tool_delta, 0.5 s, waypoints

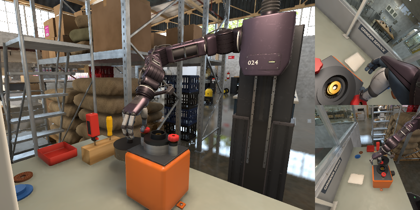R -64 184 512, 0 100 1, -61 0 -79, 43, tips 10 13 101, 20 69 105, 5 69 105, -9 34 56, -18 33 50. Base. Camera 409, 0 18 98, 100 0 0

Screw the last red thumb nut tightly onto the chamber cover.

R479496505500500500514t511486500i500500500m500501500r500500500l500500500 B500500500
